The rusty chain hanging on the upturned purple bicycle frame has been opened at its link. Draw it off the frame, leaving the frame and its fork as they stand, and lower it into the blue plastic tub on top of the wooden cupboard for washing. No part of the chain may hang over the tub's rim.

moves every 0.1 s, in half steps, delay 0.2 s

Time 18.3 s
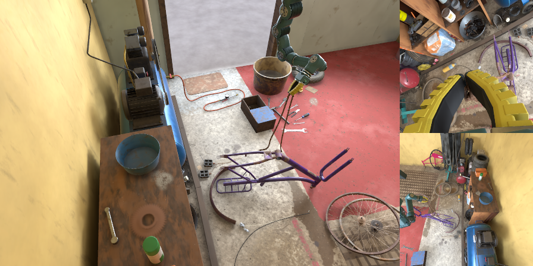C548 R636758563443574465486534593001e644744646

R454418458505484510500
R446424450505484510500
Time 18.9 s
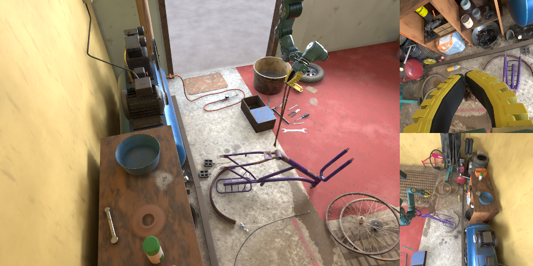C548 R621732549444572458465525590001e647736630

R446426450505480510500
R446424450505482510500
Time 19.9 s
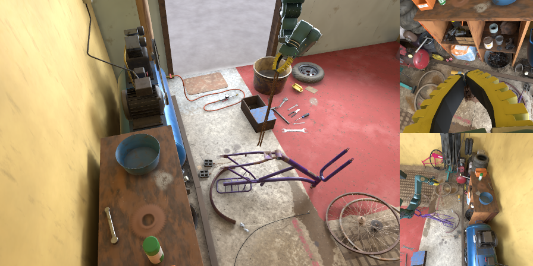C548 R592690524449569448434508575001e636707599

R465406467502486506500
R469404468502488506500
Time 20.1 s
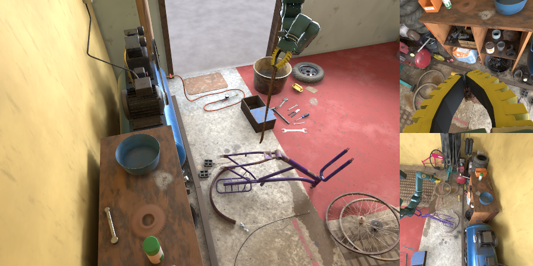C548 R589682521450568446431506572001e635703597

R472402472502488506500e479416464
R476400476500490504500
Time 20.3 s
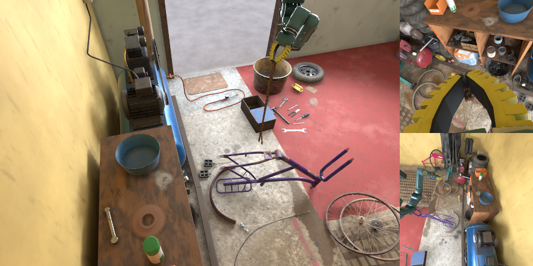C548 R584670517452568445426503568001e631688591

R480398478498492502500
R484398481
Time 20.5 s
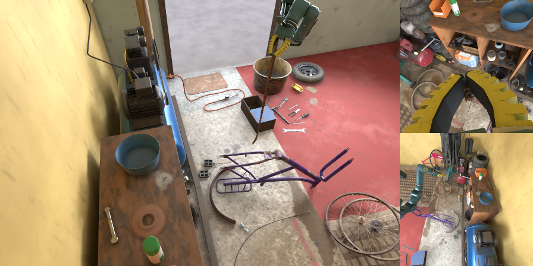C548 R582662515452568444424501565001e629684589

R487396485
R491404489
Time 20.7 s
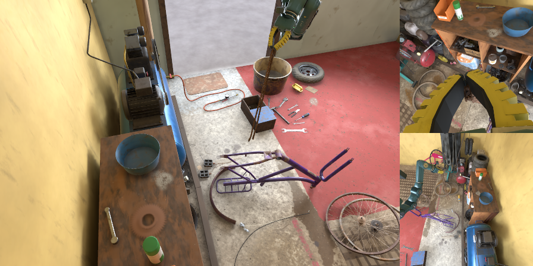C548 R579648513453568443423500564001e627667587

R495414492
R498426494
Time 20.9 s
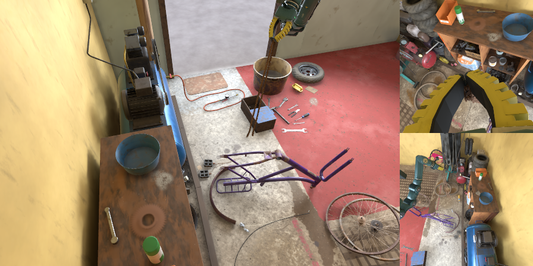C548 R577638512453568443423500563001e626655587

R500438496
R502454496
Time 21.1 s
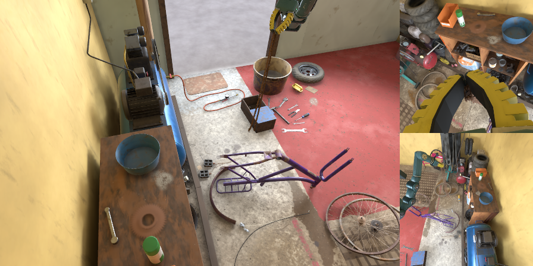C548 R577629511453568443423500563001e626645589

R502466498500500500500
R502480500
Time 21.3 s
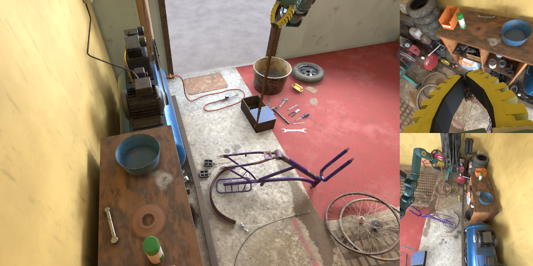C548 R577624511454568443423501563001e626639591

R502492500
hold
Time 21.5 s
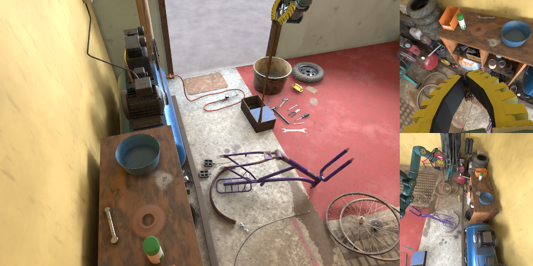C548 R577622511453568443423500563001e627635592

hold
hold
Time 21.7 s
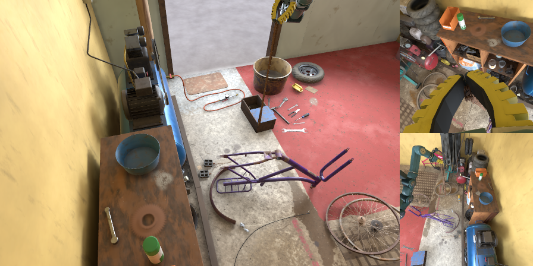C548 R577622511454568443423500563001e627635592

B500499500
B500495500
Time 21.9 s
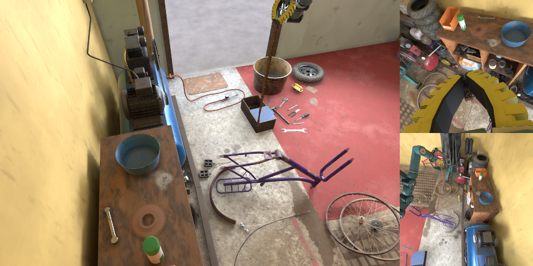C548 R577622511453568443423500563001e627635592

B500489500
B500482500
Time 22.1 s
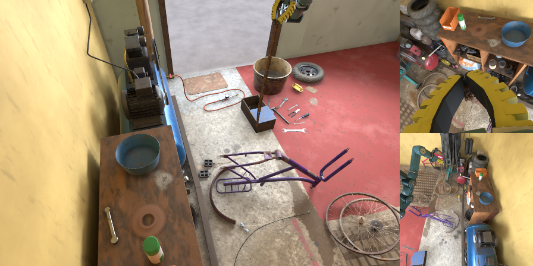C548 R576622511454568443423501563001e626635592

B500475500
B501469500
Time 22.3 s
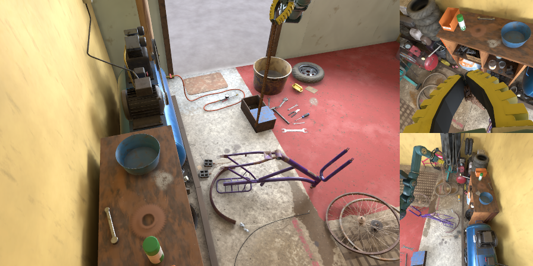C548 R573622510453568443423500563001e623635591

B501463500
B500458500
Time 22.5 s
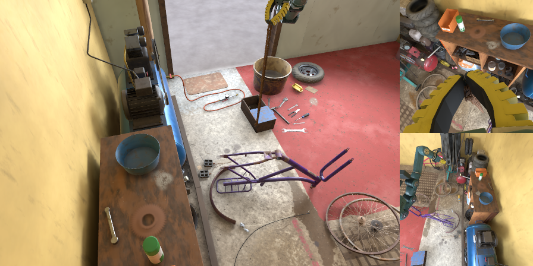C548 R566622508453567443423500563001e616635589

B500453500
B501448500
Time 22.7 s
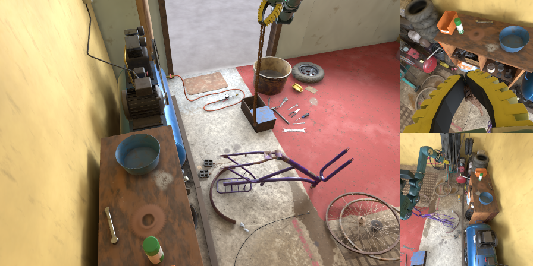C548 R560622507453567443423500563001e612635588

B501443500
B501439500
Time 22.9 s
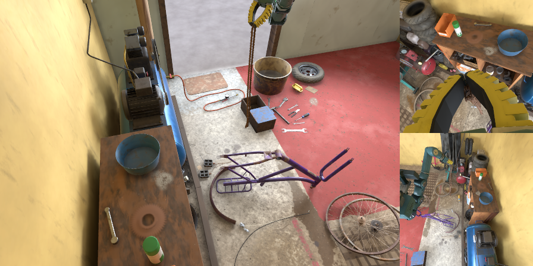C548 R550622504453568443423501563001e602635586

B501436500
B501433499
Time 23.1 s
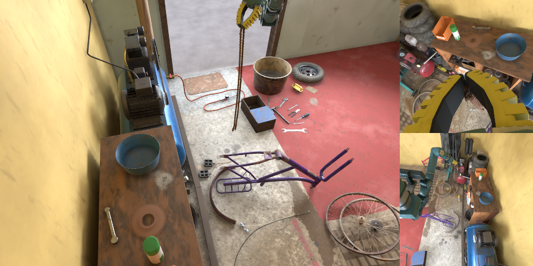C548 R534622501453568443423500563001e583635581

B501431499
B501429500
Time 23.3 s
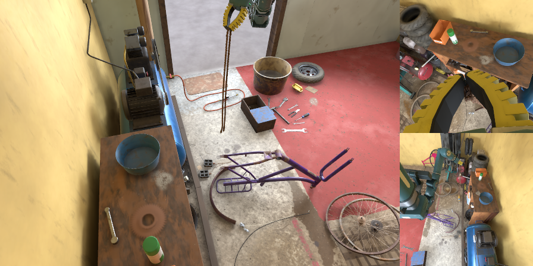C548 R519622497453568443423500563001e569635578

B501428500
B501427500
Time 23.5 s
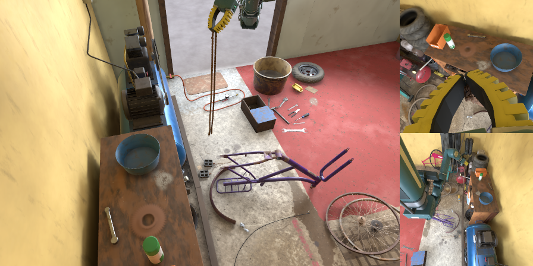C548 R504622494453568443423501563001e554635574

B501428500
B501429500
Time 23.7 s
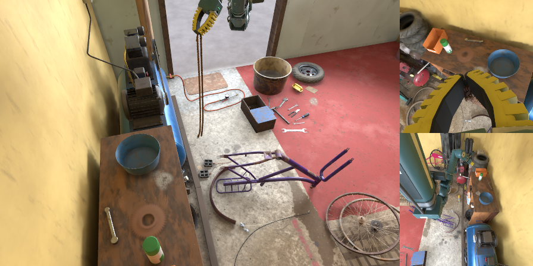C548 R488622490453568443423501564001e538635571

B501430500
B501431500
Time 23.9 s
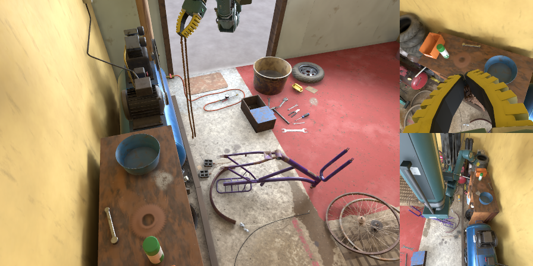C548 R473622486453568443423501563001e523635567

B500434500
B500437500
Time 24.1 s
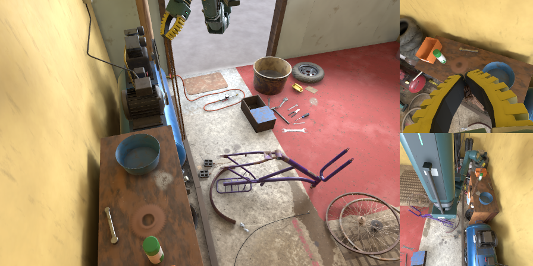C548 R458622483453568443423501563001e508635564

B501441500
B501445500
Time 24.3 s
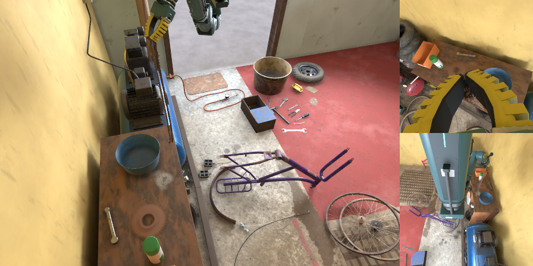C548 R448622481453568443423500563001e501635562

B501450500
B501455500
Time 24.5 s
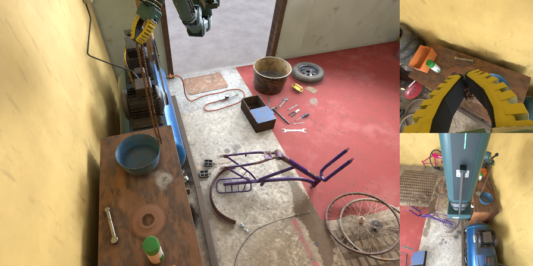C548 R433622477453568443423501563001e483635558

B500461500
B500466500
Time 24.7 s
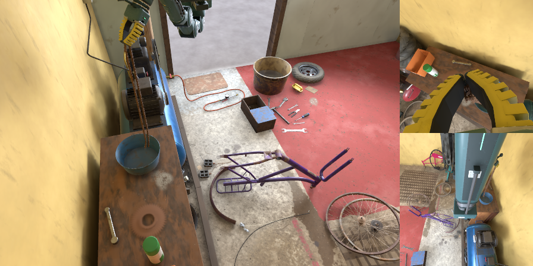C548 R425622475453567443423501563001e477635557

B501472500
B501478500
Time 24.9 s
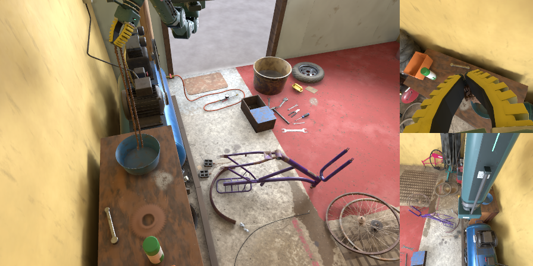C548 R415622473453568443423501563001e465635554

B500485499
B500491499
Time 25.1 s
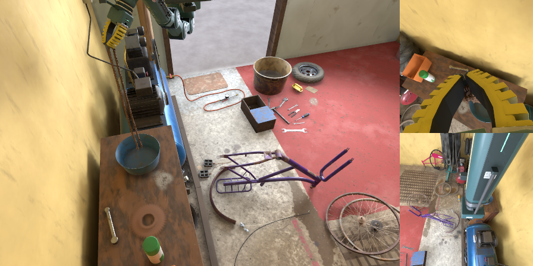C548 R410622472453568443423501563001e460635553

hold
hold
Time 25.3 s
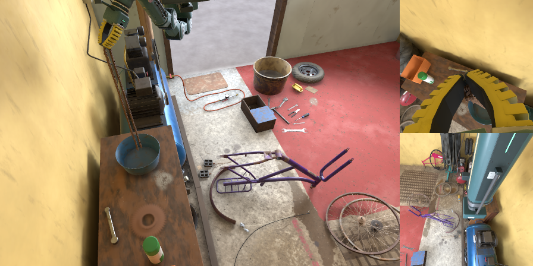C548 R408622471453568443423500564001e458635552

hold
hold
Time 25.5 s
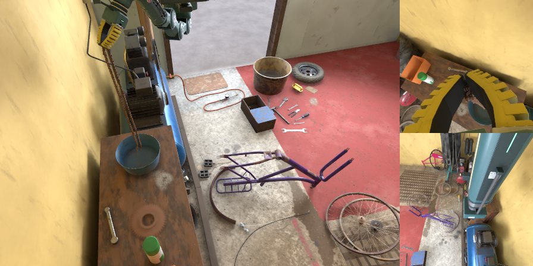C548 R408622471453568443423501564001e458635552

hold
hold
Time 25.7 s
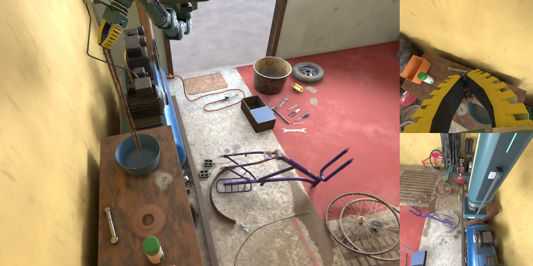C548 R408622471453568443423500564001e458635552

hold
hold
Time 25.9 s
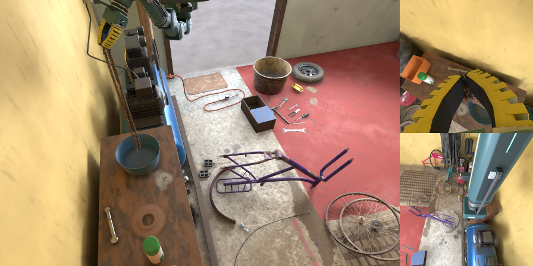C548 R408622471453568443423500564001e458635552

hold
hold
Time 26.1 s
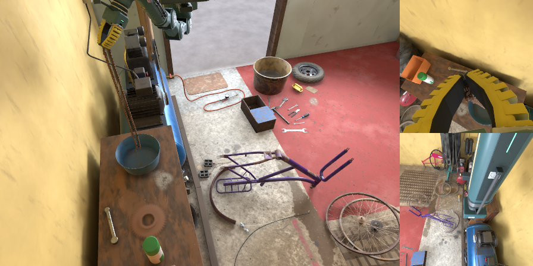C548 R408622471453568443423500564001e458635552

R500500500
R494512496
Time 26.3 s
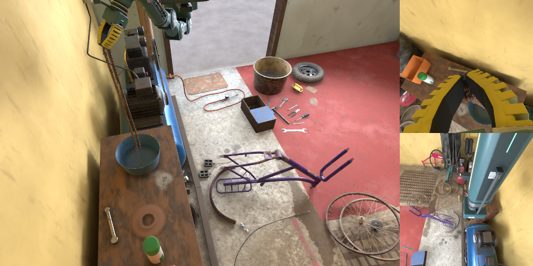C548 R408622471453568443423500564001e458635552

R485528493
R483546493502500500500
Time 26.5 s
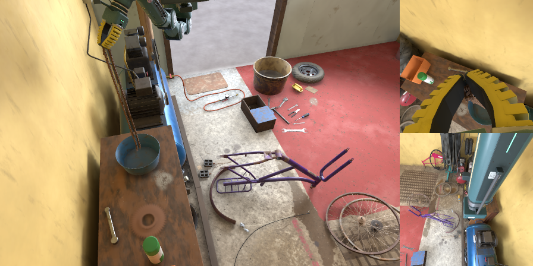C548 R408623471453567443423501564001e458636552

R488556495502500498500
R492570497
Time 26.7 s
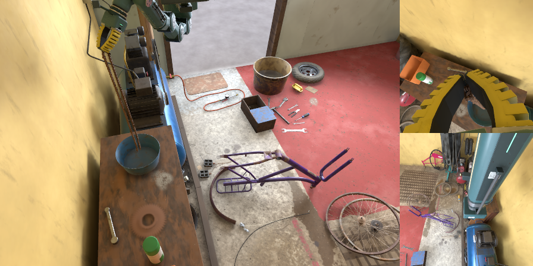C548 R406627470453568443423500564001e457638551

R494580496502500498500
R496594496
